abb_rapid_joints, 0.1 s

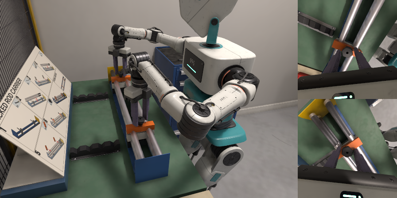R joints 90 66 -76 101 -87 104 165, 440 -366 150, 0 0 -100, -76 65 0, 49. L joints 91 36 -75 109 96 -105 -161, 414 134 153, 0 0 -100, -81 -58 0, 49. Torso joints 352. Base. Camera 544 814 670, -20 -83 -51, -97 23 2
T_ROB_R: MoveAbsJ [90.5,66.3,-75.7,101.2,-86.9,104.5,165.5], vmax, fine, tool0;
T_ROB_R: g_MoveTo 48.7;
T_ROB_L: MoveAbsJ [90.5,35.6,-74.8,108.5,95.5,-104.6,-160.8], vmax, fine, tool0;
T_ROB_L: g_MoveTo 48.7;
Set_torso [352.3];
Set_base [0.0,0.0,0.0];

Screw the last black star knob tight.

T_ROB_R: MoveAbsJ [91.1,66.1,-75.4,100.9,-86.5,105.3,162.5], vmax, fine, tool0;
T_ROB_L: MoveAbsJ [92.9,35.9,-76.6,108.2,97.1,-103.6,-158.4], vmax, fine, tool0;
Set_torso [346.3];
